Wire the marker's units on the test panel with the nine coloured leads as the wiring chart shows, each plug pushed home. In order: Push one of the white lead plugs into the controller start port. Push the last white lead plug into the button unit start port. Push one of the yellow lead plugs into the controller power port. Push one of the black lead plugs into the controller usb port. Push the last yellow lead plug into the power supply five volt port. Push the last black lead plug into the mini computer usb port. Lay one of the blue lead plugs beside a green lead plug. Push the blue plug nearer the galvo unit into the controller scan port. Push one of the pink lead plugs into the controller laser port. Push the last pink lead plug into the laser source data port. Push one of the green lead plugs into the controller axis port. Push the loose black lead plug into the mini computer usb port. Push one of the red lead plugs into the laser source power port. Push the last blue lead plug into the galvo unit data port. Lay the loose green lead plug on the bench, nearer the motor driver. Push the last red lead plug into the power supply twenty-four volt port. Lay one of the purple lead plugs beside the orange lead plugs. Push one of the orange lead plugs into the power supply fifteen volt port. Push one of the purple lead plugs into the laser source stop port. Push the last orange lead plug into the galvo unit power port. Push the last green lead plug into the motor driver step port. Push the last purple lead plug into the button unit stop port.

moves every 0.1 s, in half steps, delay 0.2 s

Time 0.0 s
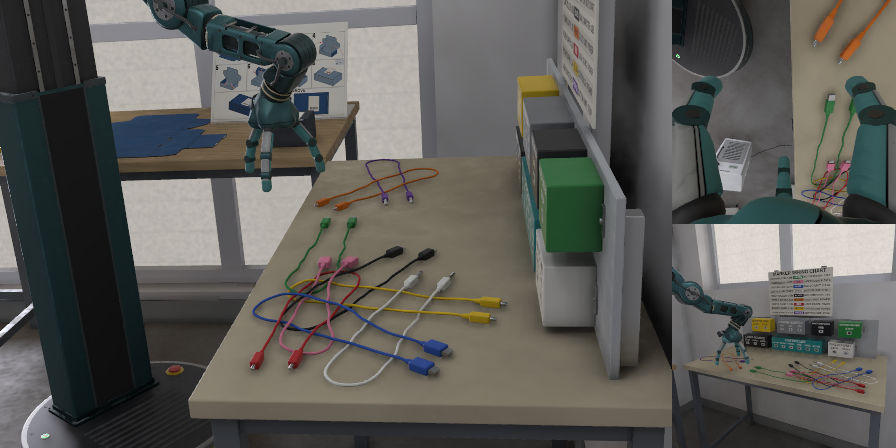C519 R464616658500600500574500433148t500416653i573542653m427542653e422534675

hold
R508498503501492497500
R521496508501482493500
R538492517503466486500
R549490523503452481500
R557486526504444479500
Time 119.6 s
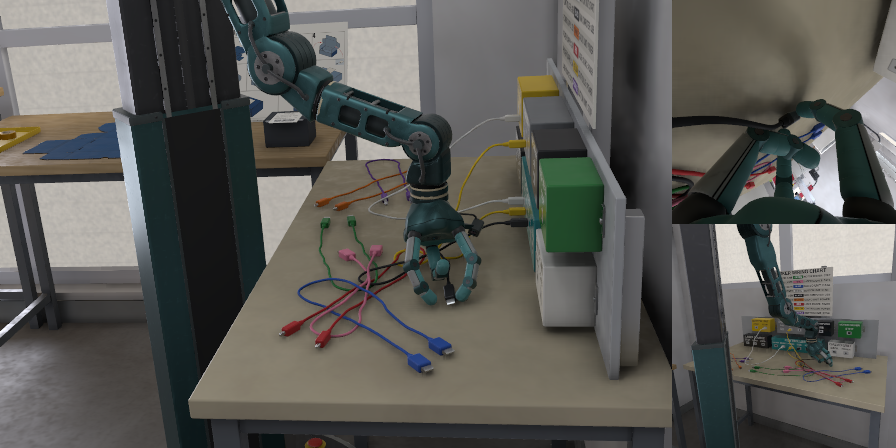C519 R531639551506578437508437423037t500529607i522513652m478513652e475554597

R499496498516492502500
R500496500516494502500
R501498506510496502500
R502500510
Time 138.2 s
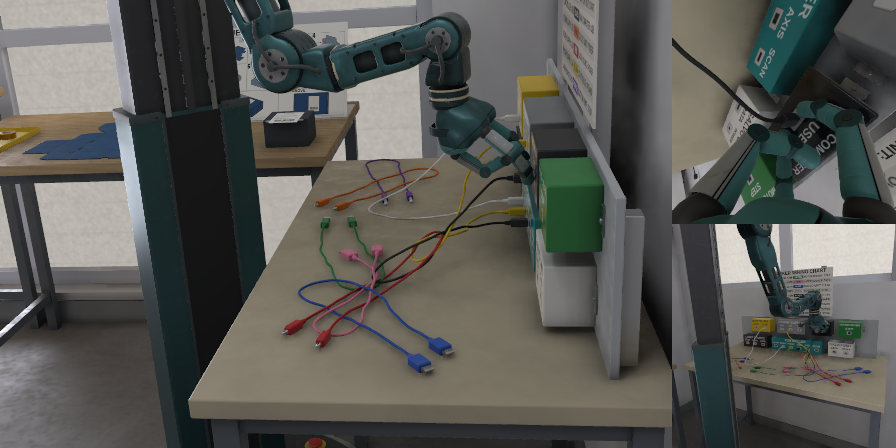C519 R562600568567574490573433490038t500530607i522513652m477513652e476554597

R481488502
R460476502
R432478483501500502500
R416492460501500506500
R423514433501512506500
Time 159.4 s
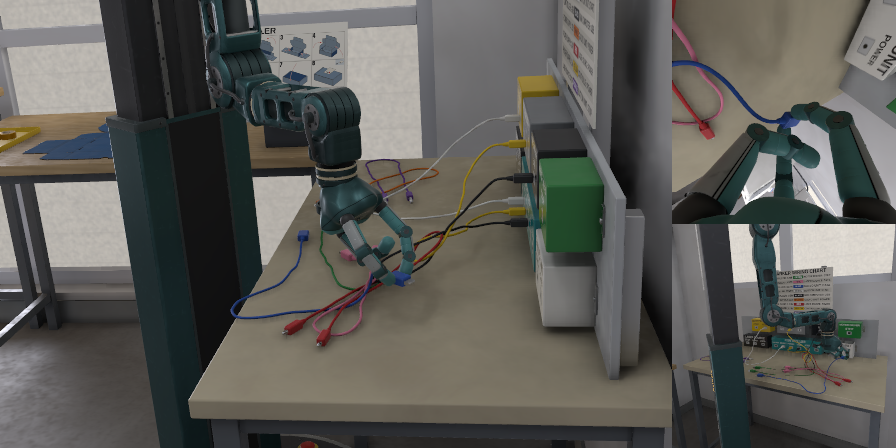C519 R510618537549577458558436450027t500530607i516509652m486508651e453560606

R519480622501458497500
R529490625501460497500
R534494625500460500500
R540496620500460500500
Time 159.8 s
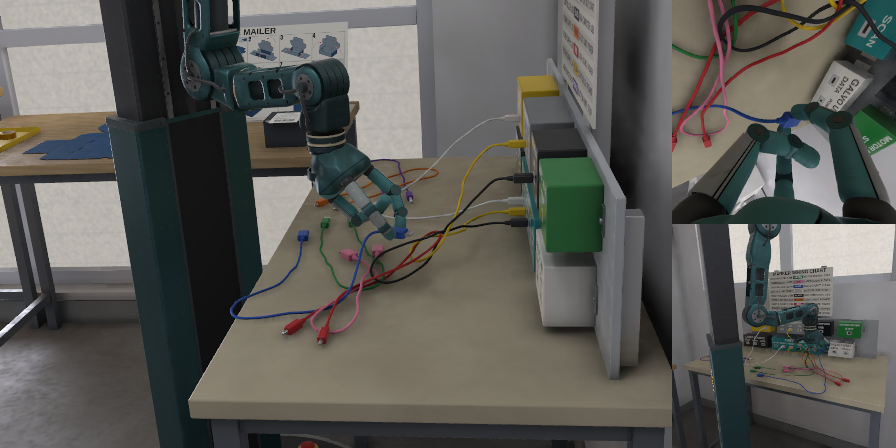C519 R513614563559576474570436469027t500529607i516509652m486508651e441558615

R563504597502466499500
R591512570502474499500
R613524535502486499500
R622536505502494499500
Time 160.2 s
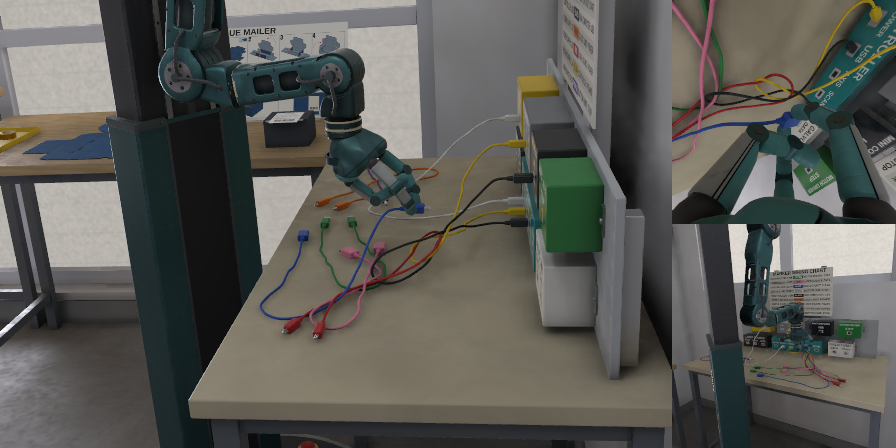C519 R525614585563577488575436487027t500530607i516509652m486508651e440558608

R614556482
R599568473499498498500
R573562473498498496500
R552546478496498495500
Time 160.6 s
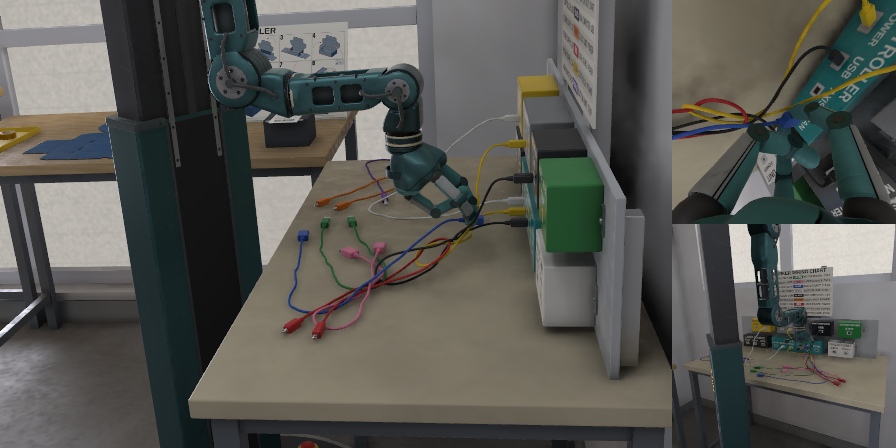C519 R547623584564576490576436489027t500529607i516509652m486508651e457560603

R529530487496498495500
R516516496
R507506497
R504502498
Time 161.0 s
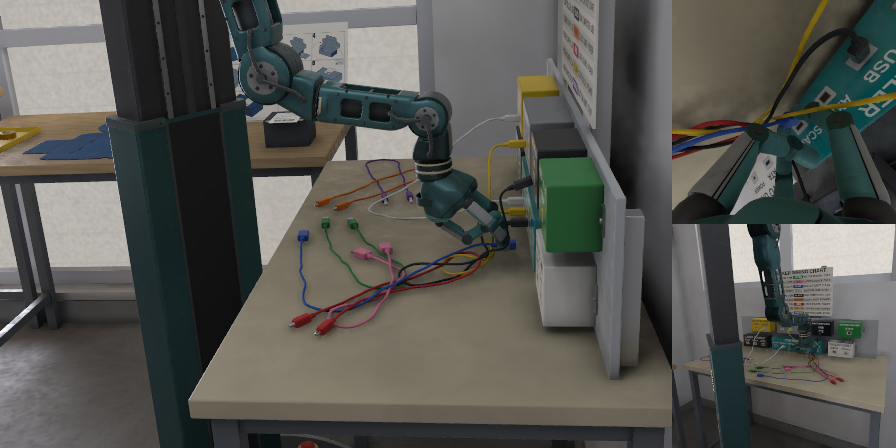C519 R557632581567574489573433491027t500529607i516509652m486508650e470558600

hold
hold
hold
hold
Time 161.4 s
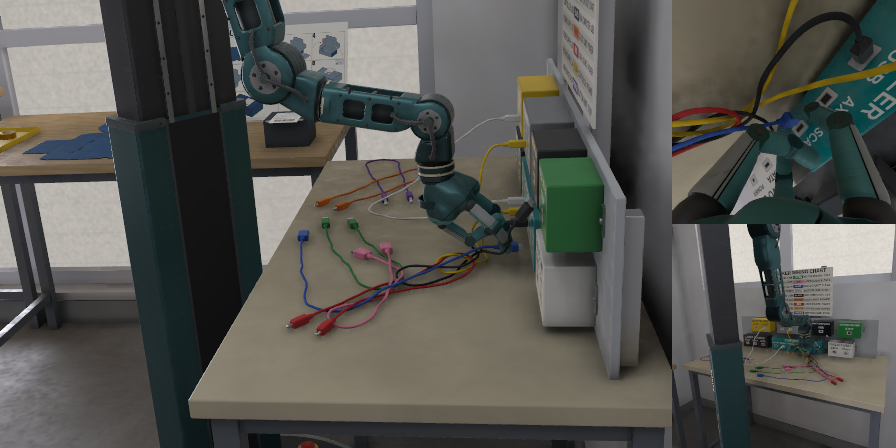C519 R558632580566574489574433491027t500530607i516509652m486508650e471558600

hold
hold
hold
hold
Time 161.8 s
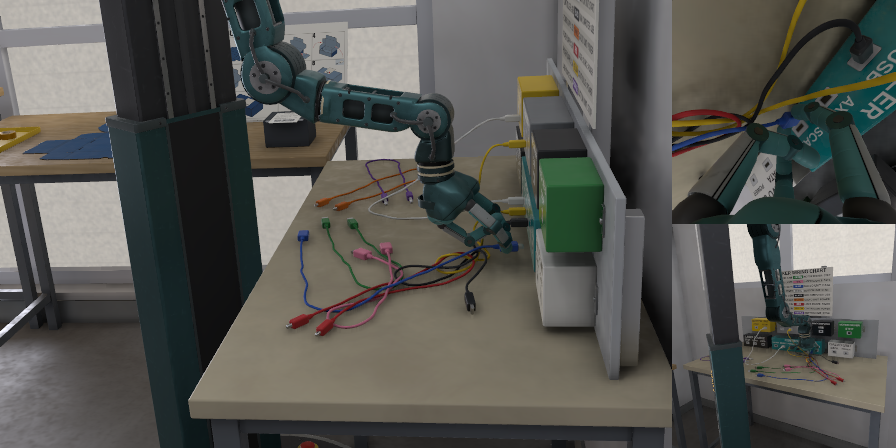C519 R557632580566574489574433491027t500529607i516509652m486508650e471558600

hold
hold
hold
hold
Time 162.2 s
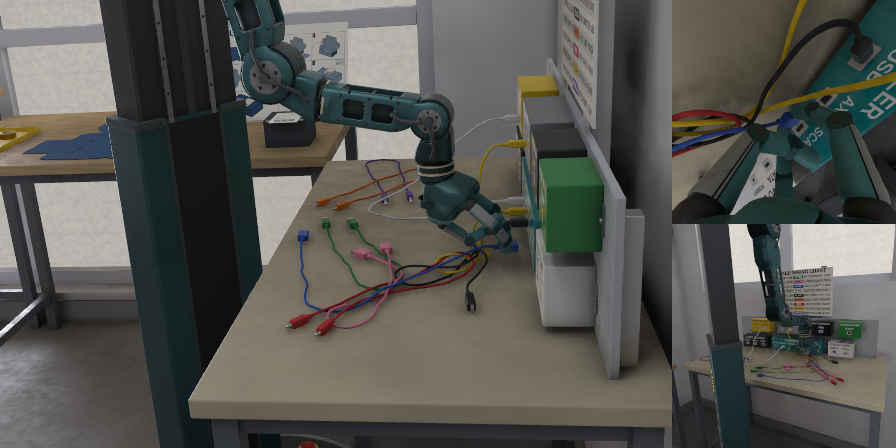C519 R557632580566574489574433491027t500530607i516509652m486508650e471558600

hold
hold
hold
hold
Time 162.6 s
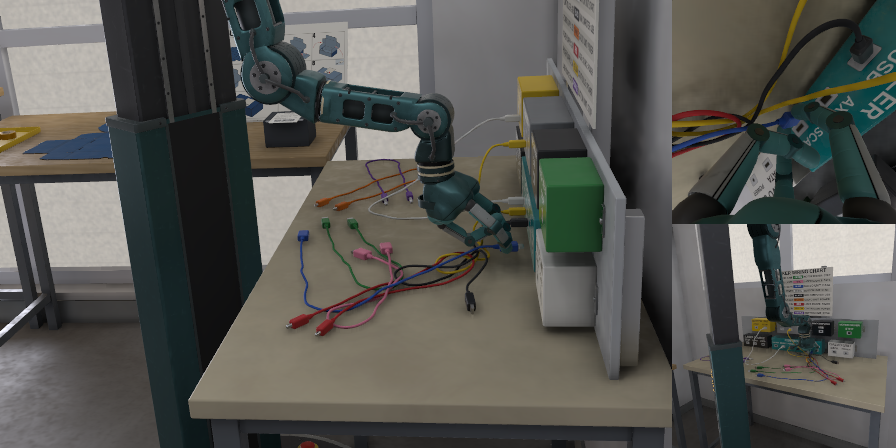C519 R557632580566574489574433491027t500529607i516510652m486508650e471558600

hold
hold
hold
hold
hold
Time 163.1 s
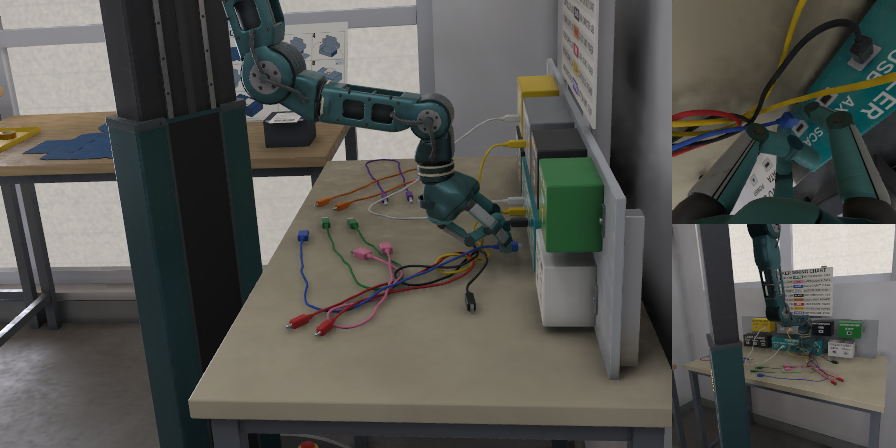C519 R557632580566574489574433491027t500530607i516509652m486508650e471558600

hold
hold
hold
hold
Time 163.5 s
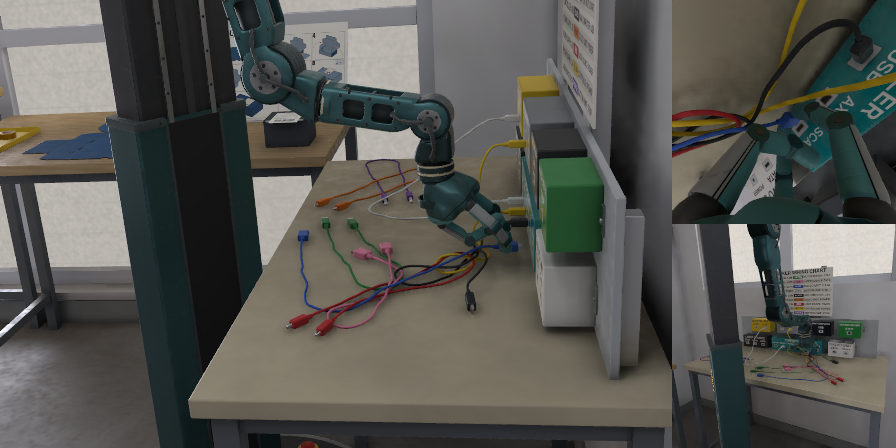C519 R557632580566574489574433491027t500529607i517510652m486508650e471558600

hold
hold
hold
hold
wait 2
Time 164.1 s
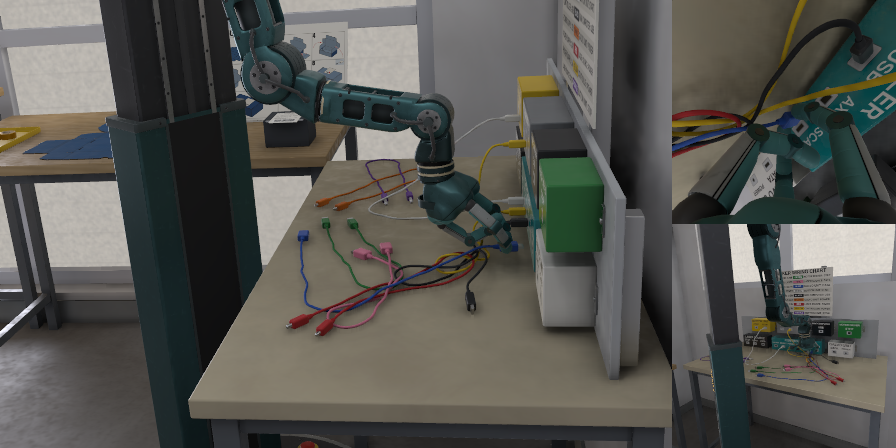C519 R557632580566574489574433491026t500529607i516509652m486508650e471558600

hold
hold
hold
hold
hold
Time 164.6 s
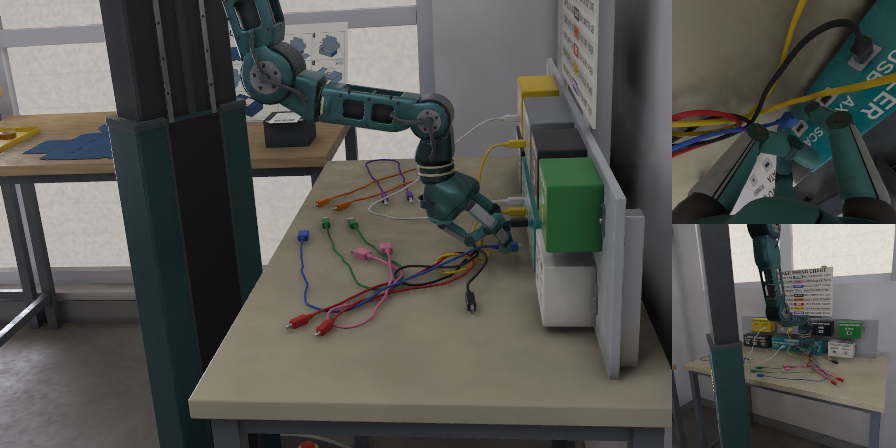C519 R557632580566574489574433491027t500529607i517510652m486508650e471558600

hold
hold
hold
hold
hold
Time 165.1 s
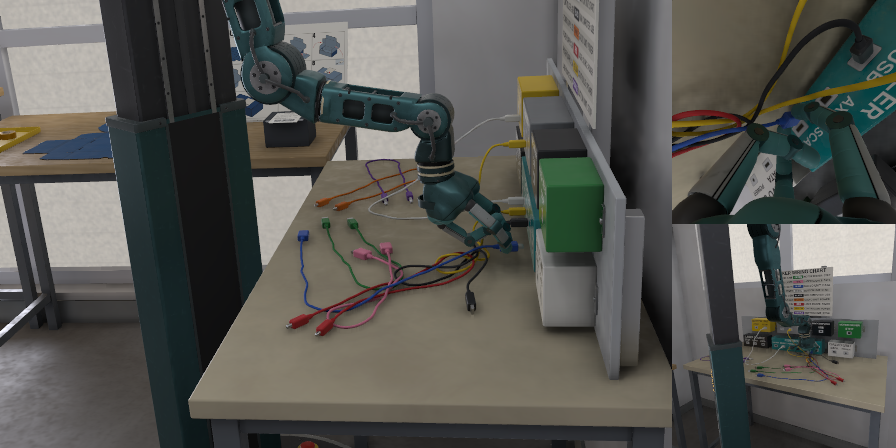C519 R557632580566574489574433491027t500530607i517510652m486508650e471558600

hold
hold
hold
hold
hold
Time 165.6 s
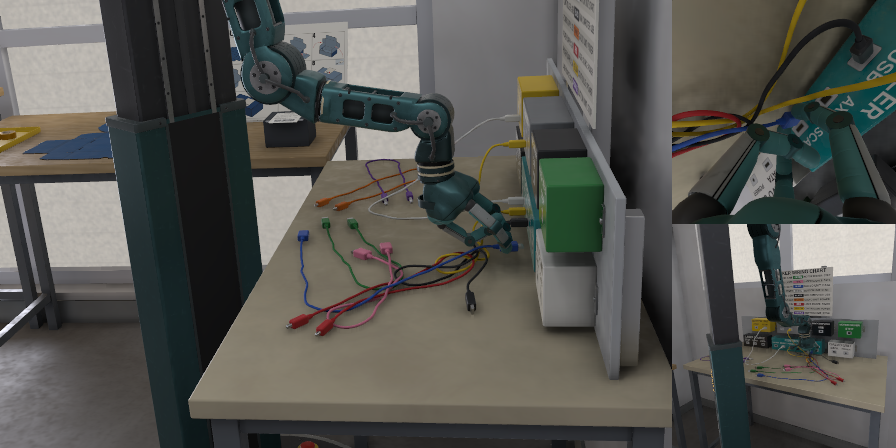C519 R557632580566574489574433491027t500529607i517510652m486508650e471558600

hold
R500498496
R501498493
R502496490499502498500
R502498490
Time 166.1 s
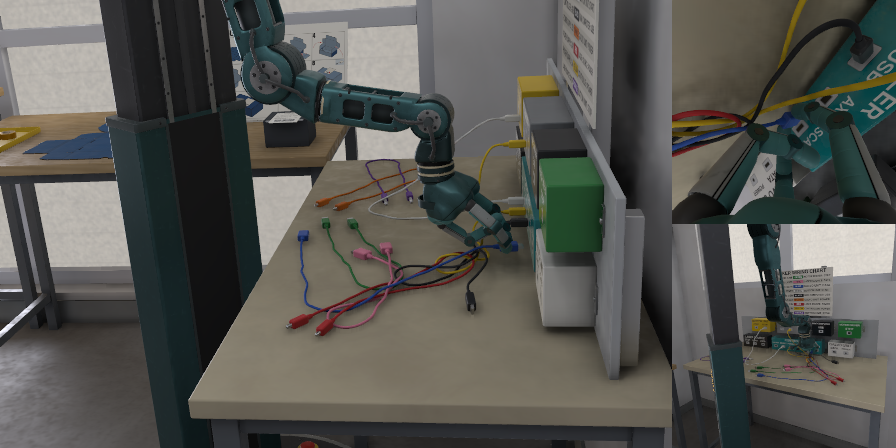C519 R557632580566574489574433491027t500529607i517510653m486508650e471558600

R502498488499502498500
R502496490499502498500
R502496490499502498500
R502498490499502498500
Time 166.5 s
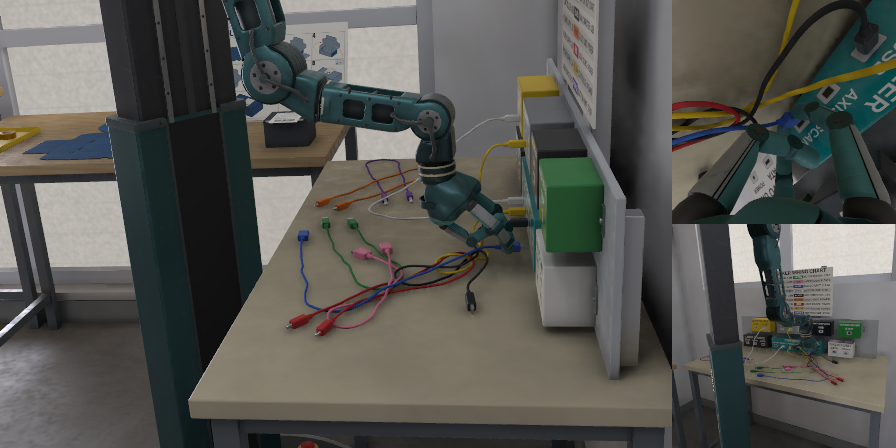C519 R558632578567573488573432491027t500530607i517510653m486508650e471558599

R503498492
R507500495
R509500496
R509500496
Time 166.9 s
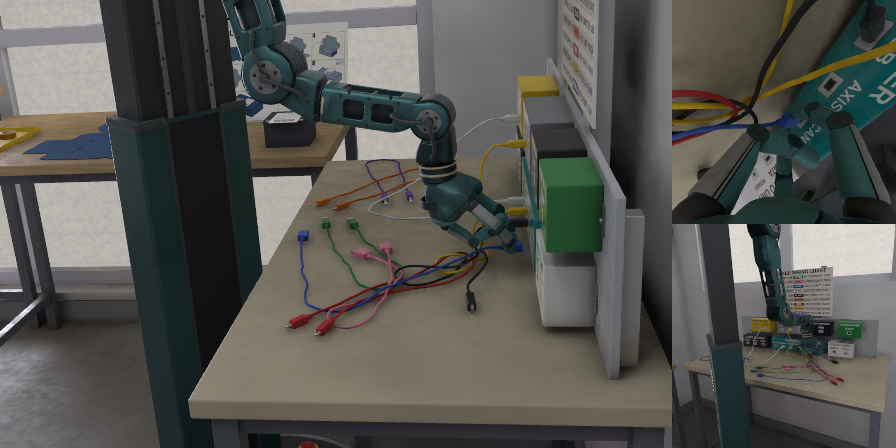C519 R559631576568572487572431490027t500529607i517510653m486508650e472558599

R509500496
R509500496
R509498496
R511498495
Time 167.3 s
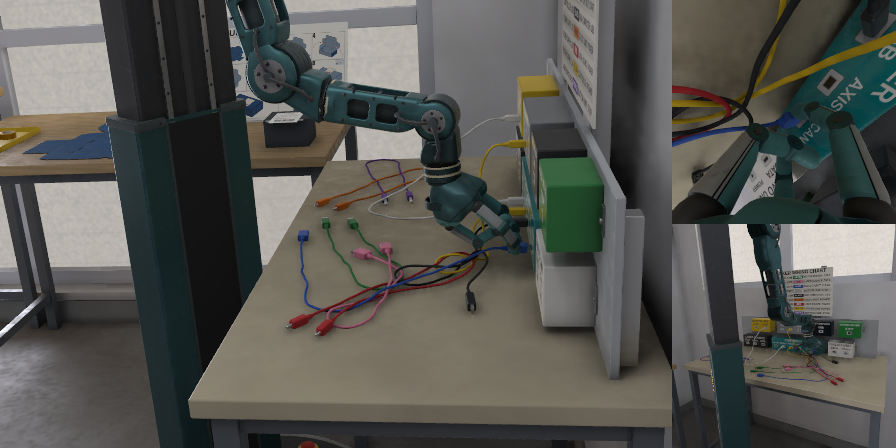C519 R560631575568573487572431490027t500530607i517510652m486508650e473558598

hold
R502500499500500500500
hold
hold
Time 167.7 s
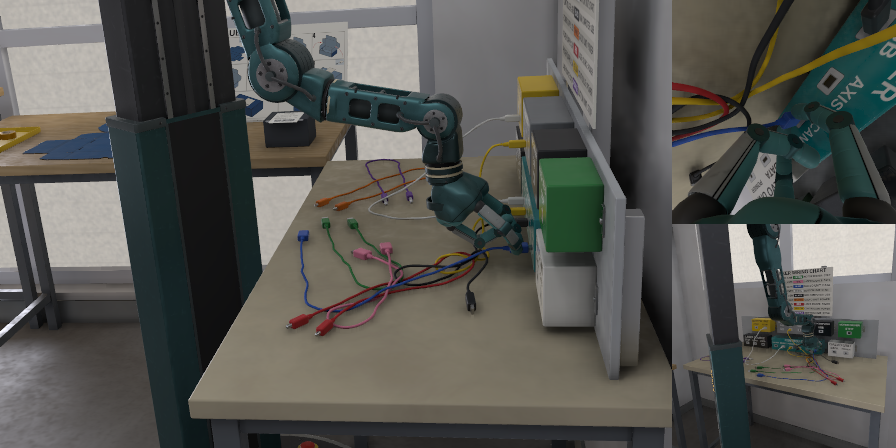C519 R561631575567573488572431490027t500529607i517510652m486508650e474557598

hold
hold
hold
hold
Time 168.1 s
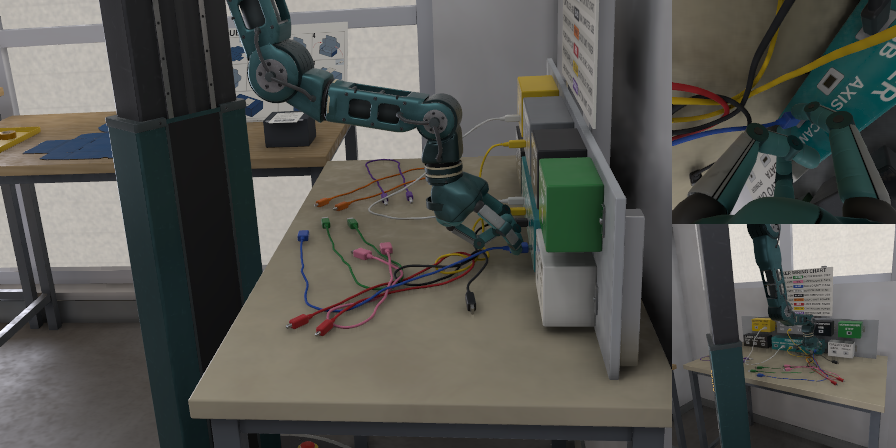C519 R561631575568573488572431490027t500529607i517510652m486508650e474557598

R513500499500502500500
R523498497
R528496495499502498500
R531498491
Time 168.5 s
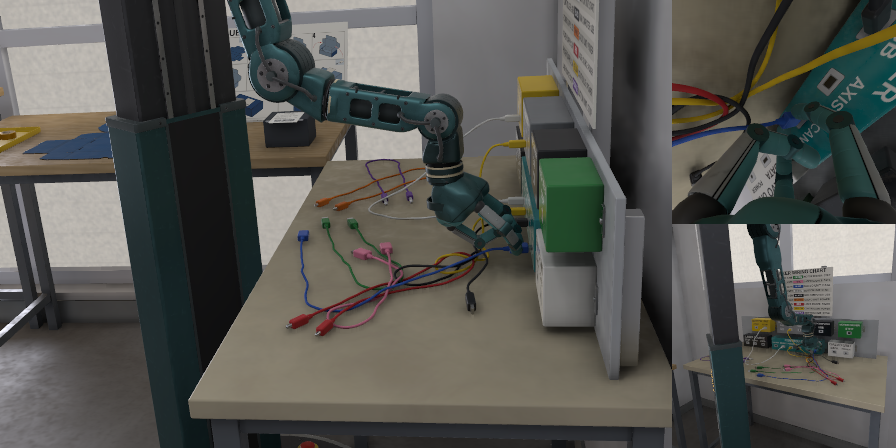C519 R561631575567573487573432490026t500530607i517510652m486508650e475557598

R529498492
R524500494
R518498497
R514498496
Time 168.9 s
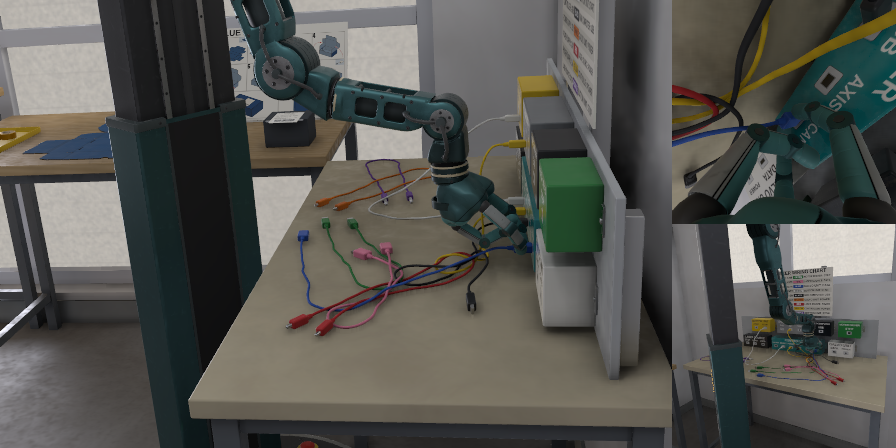C519 R563631575567573487573432490026t500529607i517510652m487508649e477557597

R514498496
hold
hold
hold
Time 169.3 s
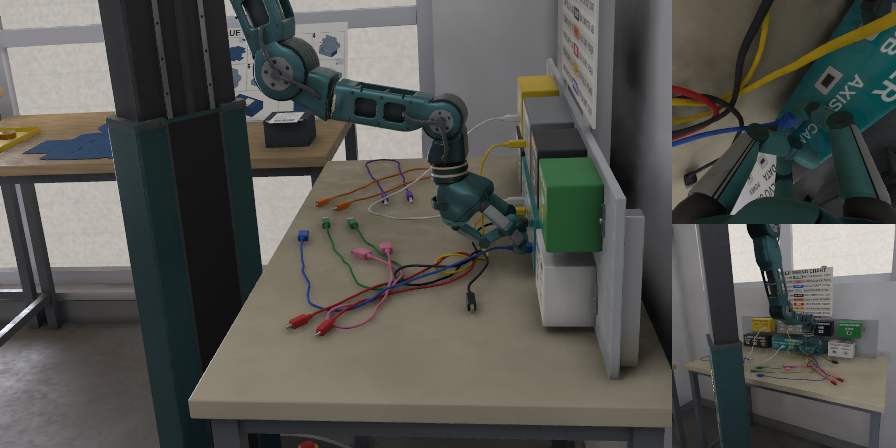C519 R563631575567573487572432490026t500529607i517510652m487508649e477557597

R506498498
R497498499
hold
hold
hold
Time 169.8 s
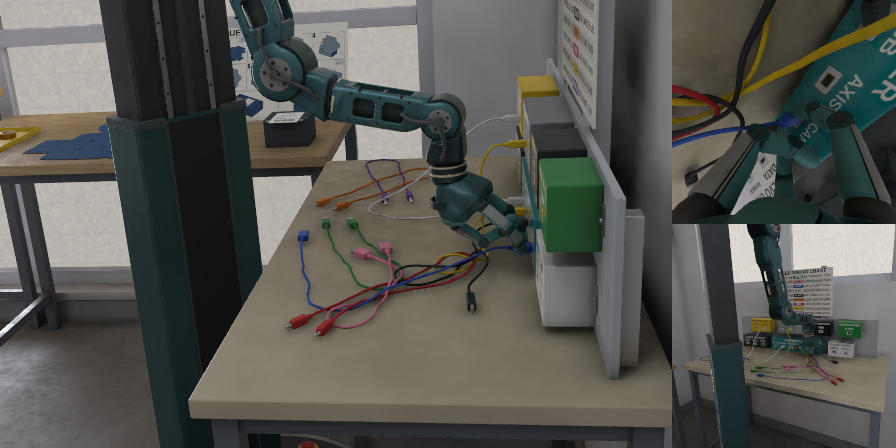C519 R562631575567573487572431490027t500530607i517510652m486508650e475557598

hold
Ri499499498m499500498
Ri510506500m491505498
Ri510506499
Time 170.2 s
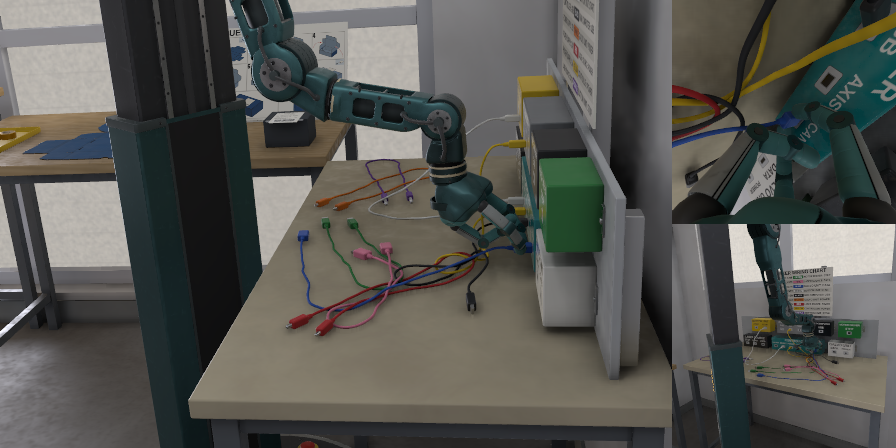C519 R562631575567573487572431490027t500529607i518510653m486508650e475557598

Ri511506499m491505498
Ri502501500m494503502
Ri497498501m498501504
R498500501i494497501m502499504
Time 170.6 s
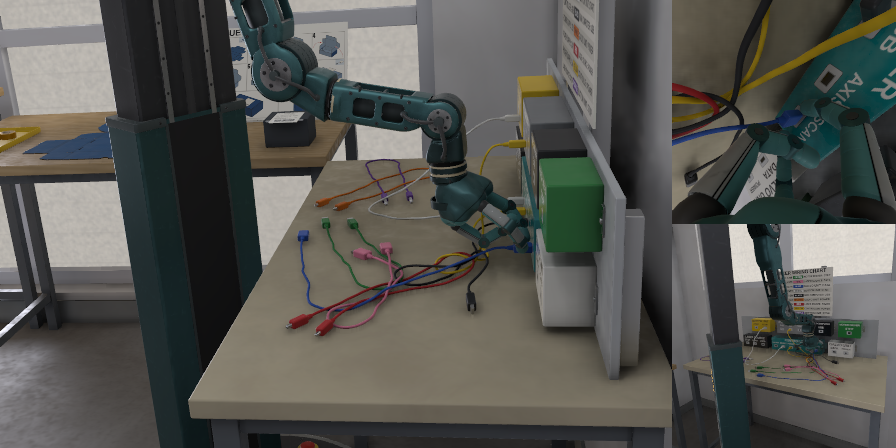C519 R562631575568572486572431490043t500530607i528516651m476514648e475557598

hold
Rm502499501
hold
Rm500500501
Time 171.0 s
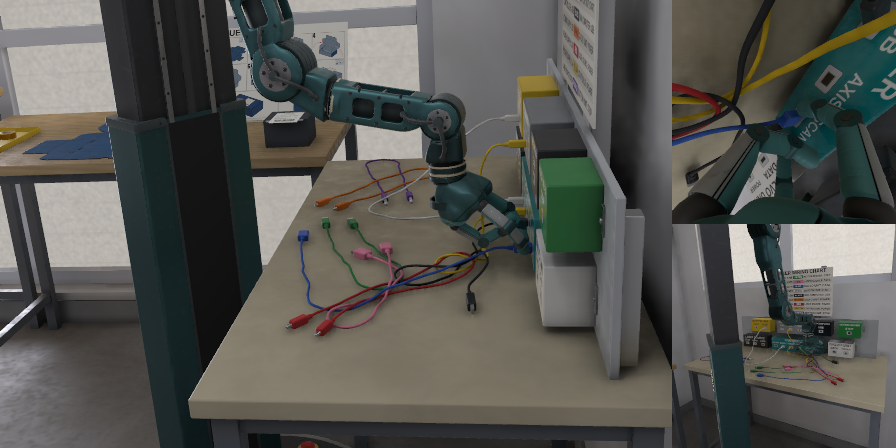C519 R562631575568572486572431490038t500529607i522513652m478513652e475557598

hold
R498498501
R487484501
R469464504
R440444506
R413434509
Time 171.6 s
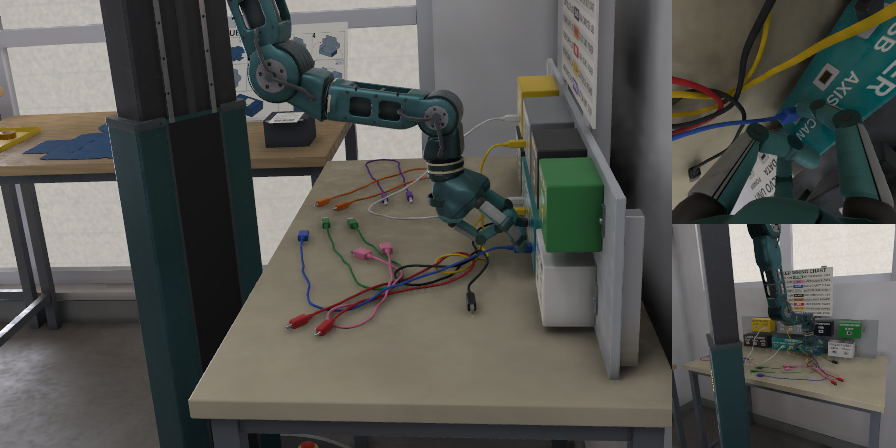C519 R561629575568572486572431490037t500529607i522513652m478513653e474557598

R393436515
R390444523500496500500
R403464528502478504500
R424484530506458508500
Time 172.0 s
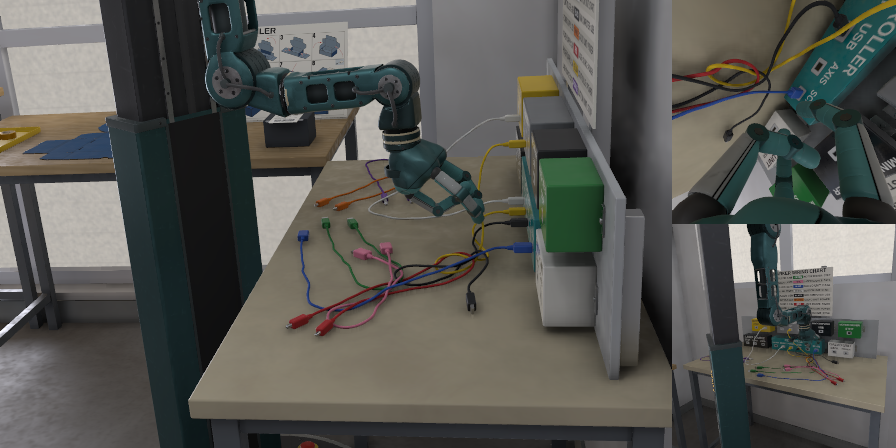C519 R539614578568573487572431490038t500530607i522513652m478513653e450560605

R446502527504444509500
R461510525502438506500
R467514525500438504500
R468516527499436503500
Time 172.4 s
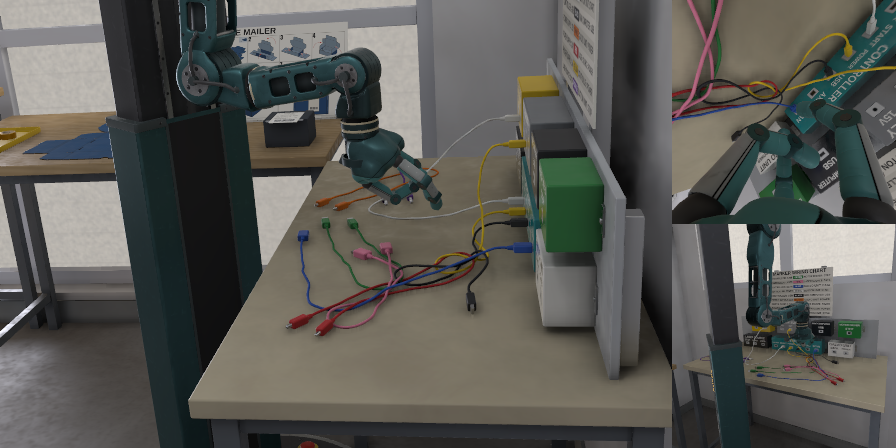C519 R526613584564576513574435516037t500529607i522513652m478513653e444559609

R471516528500436500500
R473516529500436500500
R477516527500436500500
R477516527500436500500
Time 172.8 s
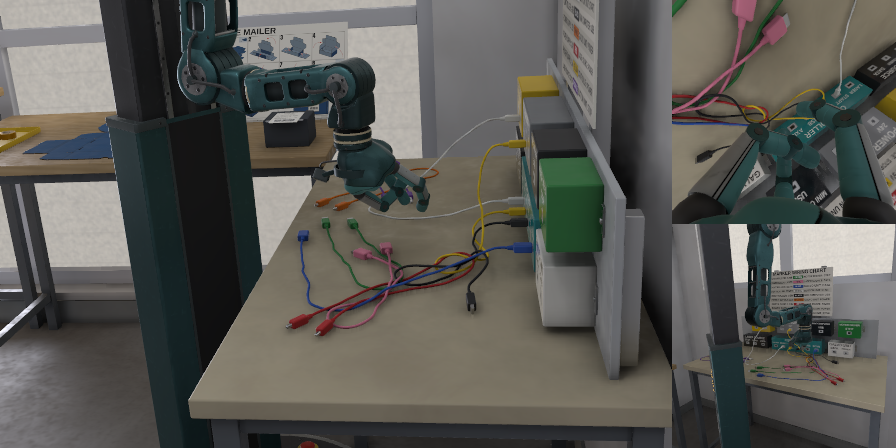C519 R519616591550576540560435548037t500530607i522513652m478513653e444559610

R478516529500438500500
R478514529500440500500
R482512523500448500500
R486508519500462500500
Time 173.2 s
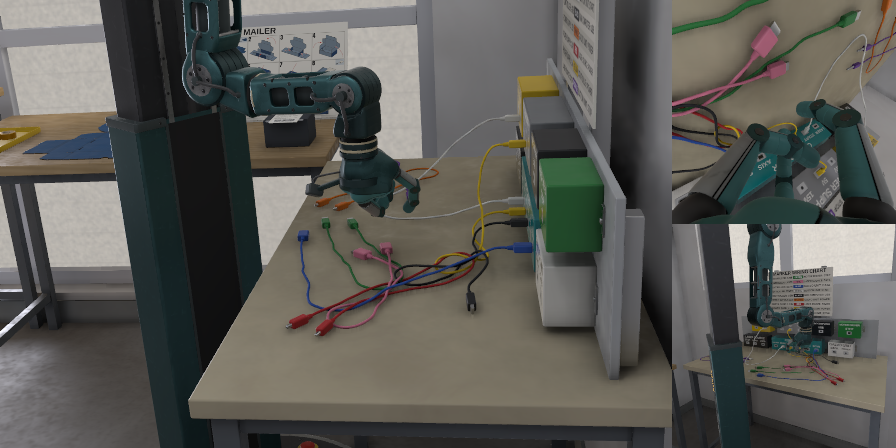C519 R514620597528576559533435569037t500529607i522513652m478513653e446559609

R492506512498478501500
R496504506499488498500
hold
R498500501500498500500
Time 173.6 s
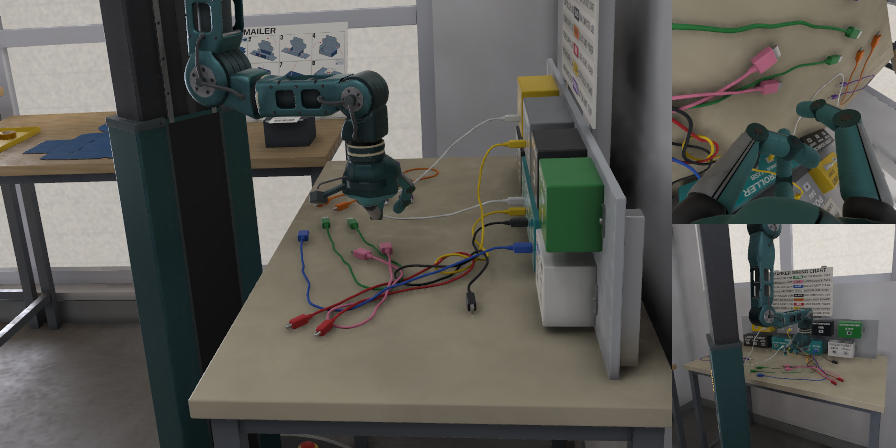C519 R511621600515576563518436574037t500529607i522513652m478513653e447559608

hold
hold
hold
R503508501500492500500
R505520502500482500500
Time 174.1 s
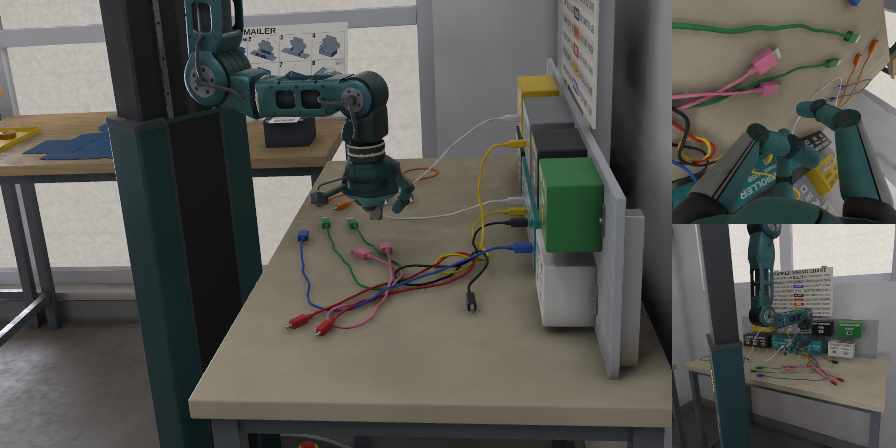C519 R511621600515577563517436575037t500530607i522513652m478513653e447559608

R508534503500472500500
R509542505500464500500
R509550505500464500500
R507554506498470501500
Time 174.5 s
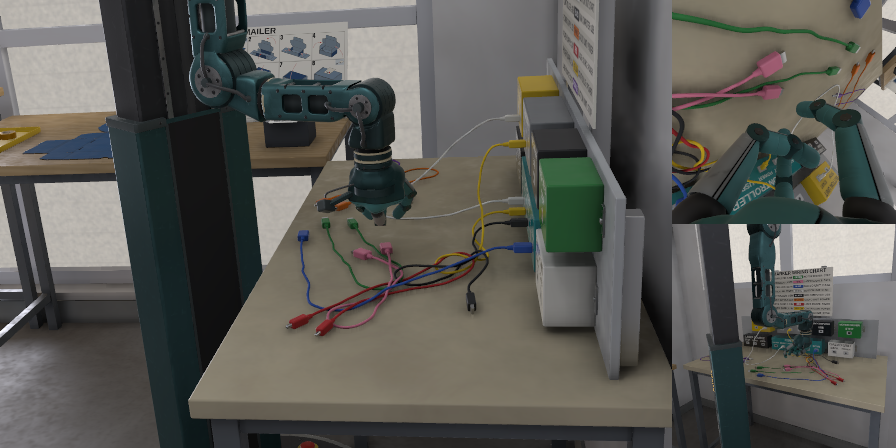C519 R512626601505576564506435576037t500529607i522513652m478513653e452560605

R503546503498482501500
R501534502500492500500
R500522500499498498500
R500512500
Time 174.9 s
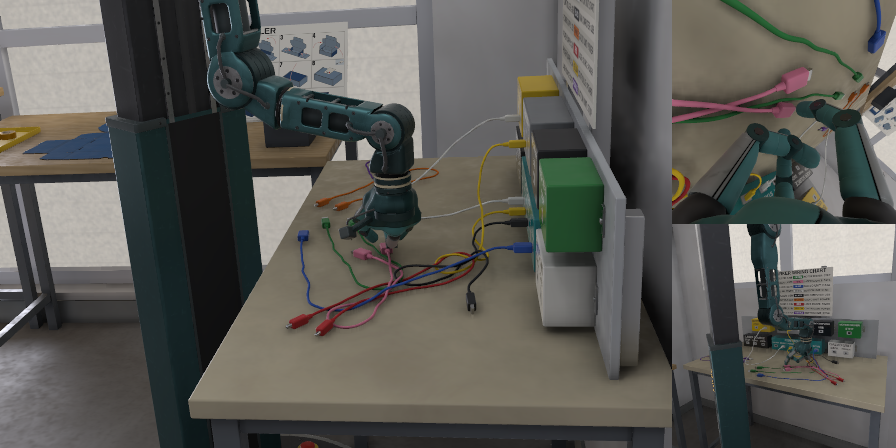C519 R513637602492576564492435576037t500530607i522513652m478513653e458560602

hold
R500502500
hold
hold
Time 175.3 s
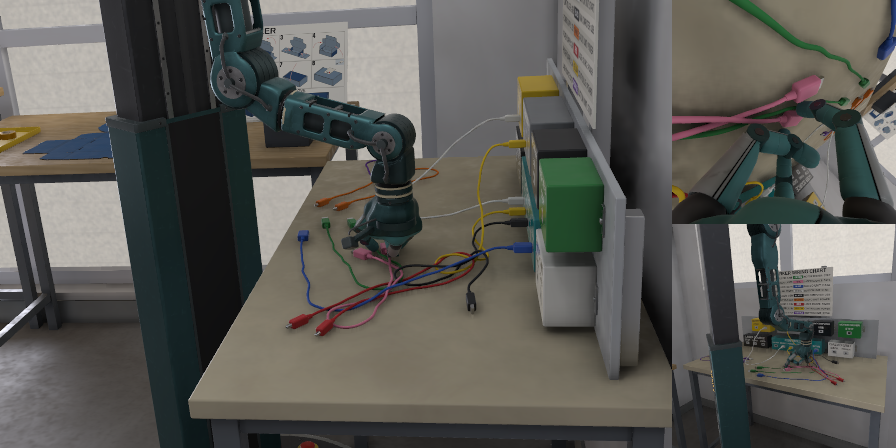C519 R513639602493577564491436576037t500529607i522513652m478513653e458560602

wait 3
Ri492495500m509495500
Ri483490494m517490494
Ri483490492m517490492
Ri481489489m519489489
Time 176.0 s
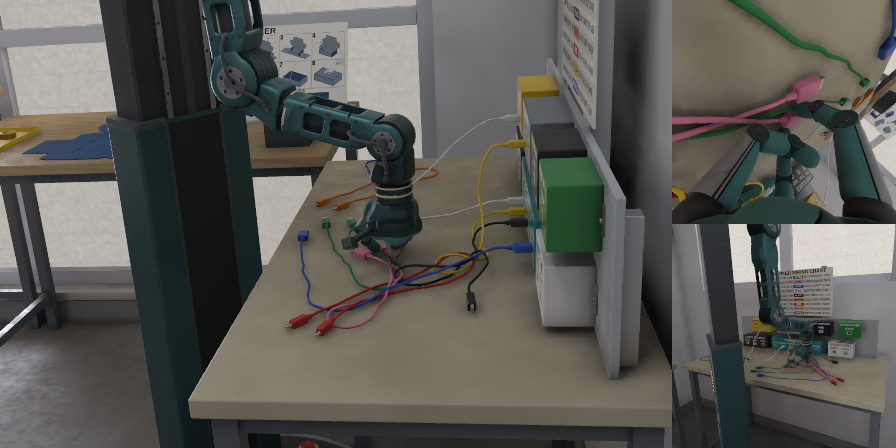C519 R513639602493577564491436576028t500529607i517510652m484509652e458560602

Ri481489489m519489489
hold
hold
hold
hold
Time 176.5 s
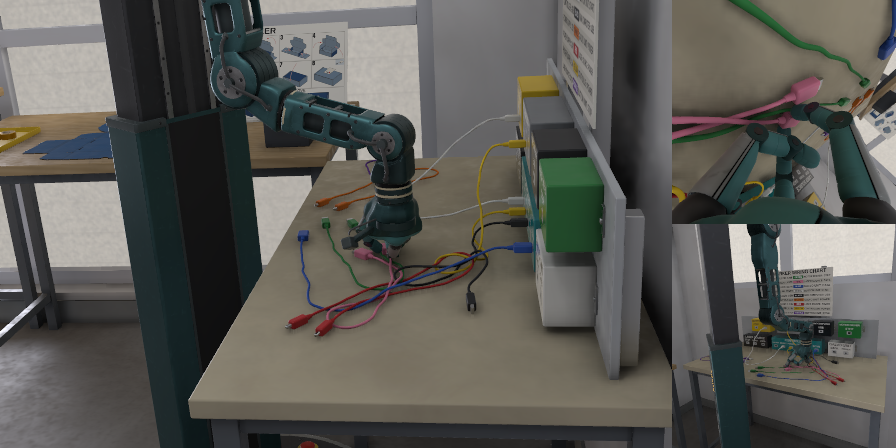C519 R513639602493577564491436576027t500529607i516509652m485509652e458560602

R499476509500502500500
R501454523500506500500
R506448560500514500500
R509456598500522500500
R513462616503524501500
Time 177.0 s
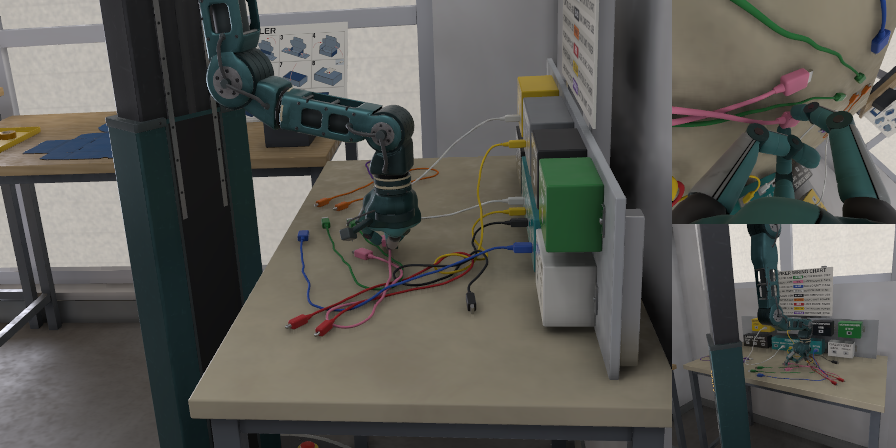C519 R513633605495577564494436577027t500530607i516509652m485509652e454560604

R514468616503524501500
R516472615502524499500
R520476618502524499500
R523478621503524501500
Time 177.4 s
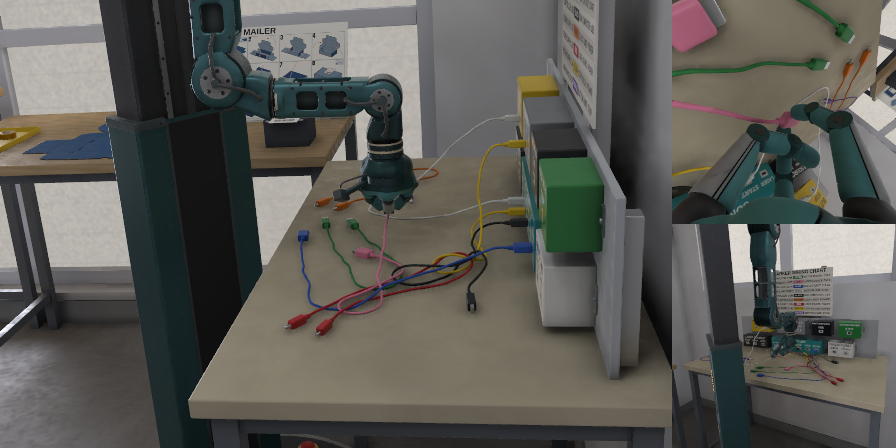C519 R516625629506577563507437577027t500529607i516509652m485509652e448559603

R527480625503522501500
R526484628503522501500
R527484625502524499500
R532482610502532499500
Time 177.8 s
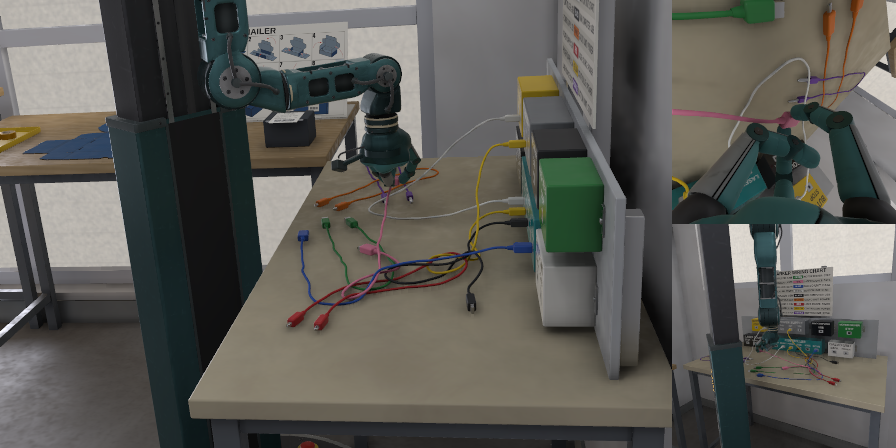C519 R520621654516577561520437575027t500530607i516509652m485509652e457560604

R537482586502542499500
R539486540503552501500
R541490494503560501500
R541490468502564499500
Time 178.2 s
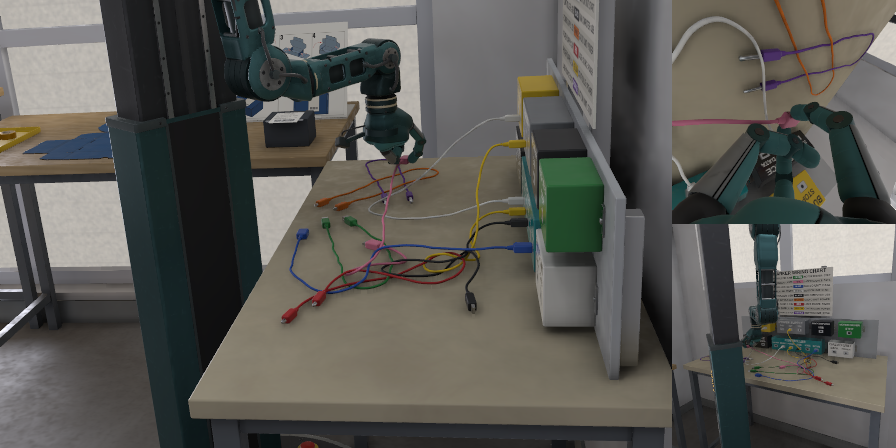C519 R527618675532577555538436567027t500529607i516509652m485509652e465559612

R541490463500564500500
R542492465500564500500
R545494468500564500500
R551500467500564500500
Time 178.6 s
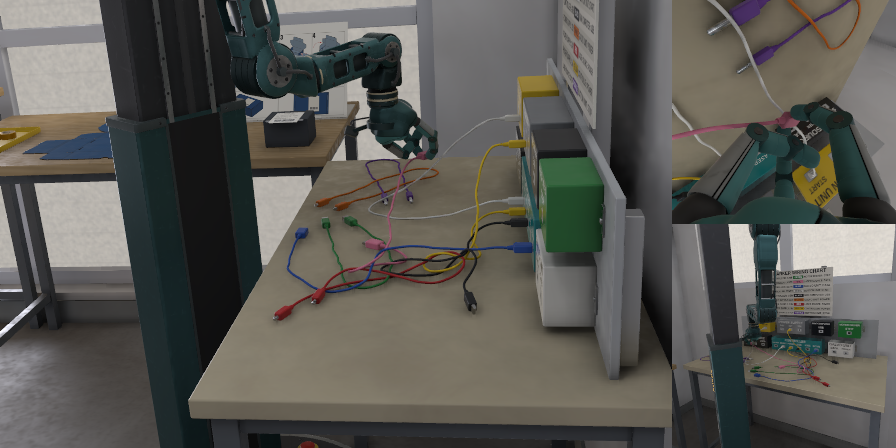C519 R536616668553577535564436542027t500529607i516509652m485509652e467558613

R558510467500564500500
R570532466500560500500
R582554467500552500500
R581562472500538500500
